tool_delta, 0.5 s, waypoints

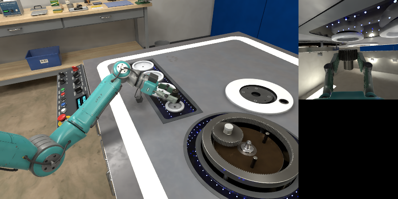R 77 474 691, 89 44 -13, 15 -1 99, 47. Camera 538, -3 58 82, 100 5 0

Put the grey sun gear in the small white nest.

R510501505499499500490
